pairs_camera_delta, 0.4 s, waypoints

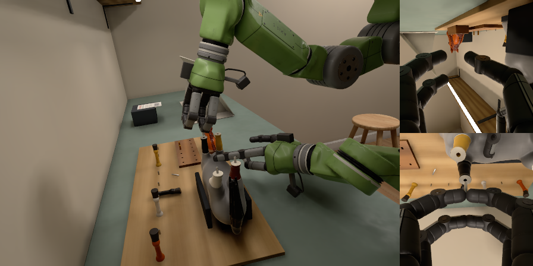R -14 -8 513, -25 92 32, 16 36 -92, 0, tips 19 -7 130, 18 8 130, -18 5 129, -18 -6 129. L 117 44 588, -57 -4 82, -80 26 -54, 21, tips 18 4 145, 18 -33 147, -18 -33 146, -18 109 122. Base. Camera 359, -12 -92 -38

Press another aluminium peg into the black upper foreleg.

R: position x=-1 y=+5 z=+3 rotation rx=+0.0 ry=+0.0 rz=-0.1 thumb thumb_x=-1 thumb_y=+9 thumb_z=-5 index index_x=-1 index_y=-14 index_z=-8 middle middle_x=+0 middle_y=-13 middle_z=-8 ring ring_x=+0 ring_y=+11 ring_z=-7 | L: position x=+4 y=+13 z=+6 rotation rx=+2.6 ry=+1.5 rz=-3.9 grip=+1 thumb thumb_x=+0 thumb_y=+0 thumb_z=+0 index index_x=+0 index_y=+0 index_z=+0 middle middle_x=+0 middle_y=+0 middle_z=+0 ring ring_x=+0 ring_y=-2 ring_z=+2 | base forward=+0 left=+0 turn_left=+0.0
